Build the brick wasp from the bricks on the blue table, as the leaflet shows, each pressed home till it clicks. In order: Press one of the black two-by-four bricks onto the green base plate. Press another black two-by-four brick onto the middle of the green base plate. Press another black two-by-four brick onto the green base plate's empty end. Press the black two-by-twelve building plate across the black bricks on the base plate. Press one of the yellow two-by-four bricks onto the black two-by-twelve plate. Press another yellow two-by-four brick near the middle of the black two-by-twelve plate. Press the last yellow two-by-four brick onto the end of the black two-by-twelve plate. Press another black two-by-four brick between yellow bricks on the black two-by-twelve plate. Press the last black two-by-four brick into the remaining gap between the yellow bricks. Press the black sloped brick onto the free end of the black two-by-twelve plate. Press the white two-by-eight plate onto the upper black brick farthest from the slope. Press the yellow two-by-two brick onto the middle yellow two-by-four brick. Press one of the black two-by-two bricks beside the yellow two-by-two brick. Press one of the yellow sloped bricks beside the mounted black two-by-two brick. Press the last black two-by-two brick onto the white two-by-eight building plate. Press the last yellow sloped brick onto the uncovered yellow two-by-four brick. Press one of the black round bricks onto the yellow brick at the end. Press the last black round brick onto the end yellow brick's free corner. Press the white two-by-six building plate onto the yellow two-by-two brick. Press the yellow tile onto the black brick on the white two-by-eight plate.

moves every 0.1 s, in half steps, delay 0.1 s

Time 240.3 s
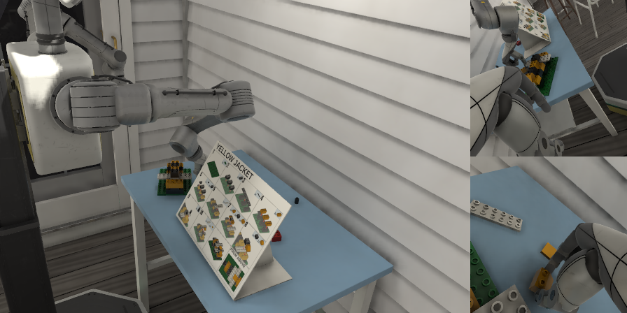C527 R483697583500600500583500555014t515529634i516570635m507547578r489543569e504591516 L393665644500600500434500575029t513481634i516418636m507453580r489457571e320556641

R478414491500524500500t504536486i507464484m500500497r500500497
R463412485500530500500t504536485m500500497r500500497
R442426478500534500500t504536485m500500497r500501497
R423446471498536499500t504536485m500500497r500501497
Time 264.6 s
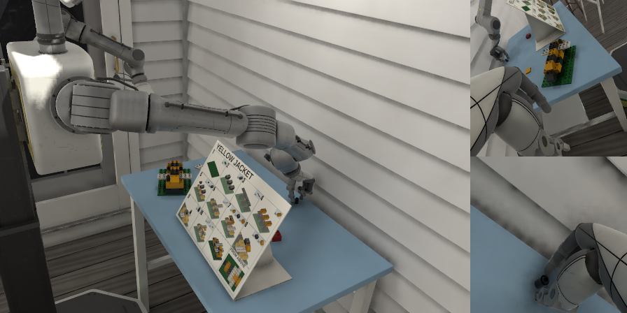C527 R568700564500600500585500553013t515530634i516571636m507547580r489544571e517598486 L412665656500600500434500575026t514479634i517420635m506453580r489456571e330568648

Rt501505500i501494500
Rt501504500i501494500
Rt500501500i500497500
Rt501507498i501492497m500500499r500500499
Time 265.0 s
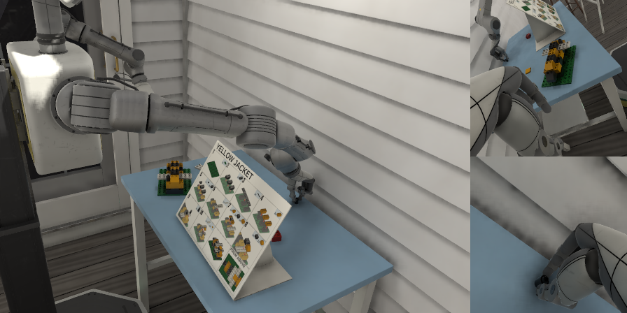C527 R568700564500600500585500553004t516536635i517565636m507547580r489544571e517598486 L412665656500600500434500575026t514479634i517420635m506453580r489456571e330568648

Rt501515495i502485494m500500496r500500497
Rt502521492i503481492
Rt502520493m500500497r500500497
Rt502520493i504481493m500500497r500500497
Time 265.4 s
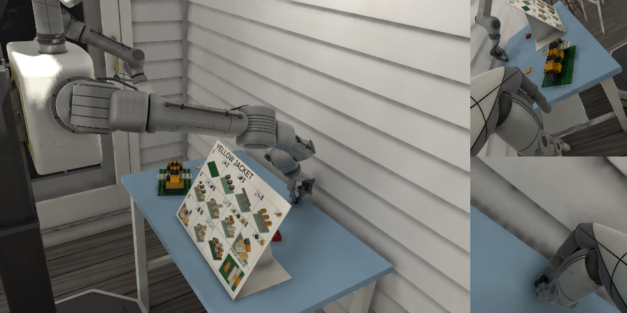C527 R568700564500600500585500553002t516537634i517563635m507547577r489544569e517598486 L412665656500600500434500575026t514479634i517420635m506453580r489456571e330568648

Rt502520493m500500497r500500497
Rt502520493m500500497r500500497
Rt502520493i501480492m500500497r500501497
Rt502520493m500500497r500501497
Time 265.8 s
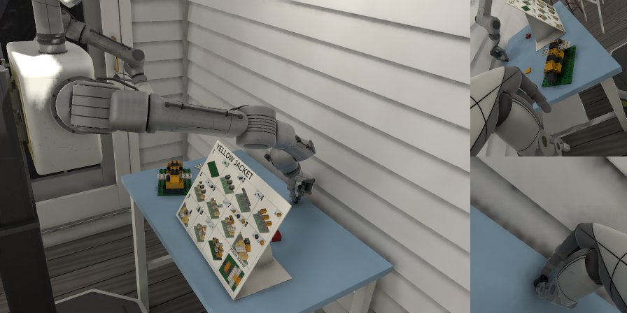C527 R568700564500600500585500553002t516537634i520563636m507547574r489544565e517598486 L412665656500600500434500575026t514479634i517420635m506453580r489456571e330568648

R497500497t502520493m500500497r500501497
Rt502520493m500500497r500501498
Rt502520493m500501497
R497496497t502520493r500502499
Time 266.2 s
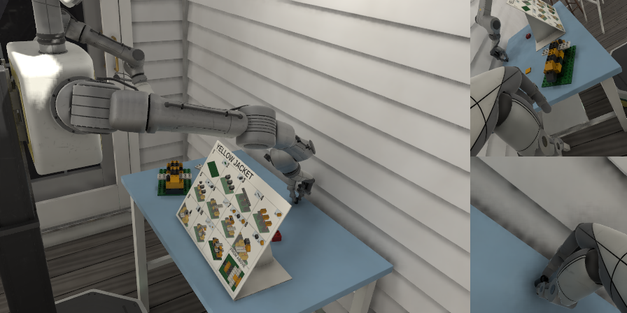C527 R568700564500600500585500553002t516537634i517563636m507548570r489545561e517598486 L412665656500600500434500575026t514479634i517420635m506453580r489456571e330568648

R495478496t502520493
R493454495t502520493
R488428497t502520493
R481414503t502520493
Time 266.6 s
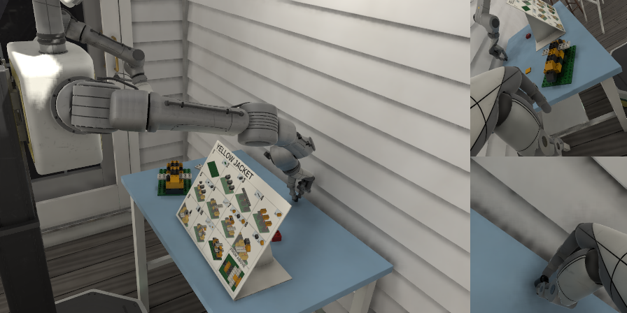C527 R568696564500600500585500553003t516537634i517563636m507549568r489547560e518595485 L412665656500600500434500575026t514479634i517420635m506453580r489456571e330569648

R469406522t502520493
R458412543499500502500t502520493
R448432567t502520493
R444456585t502520493
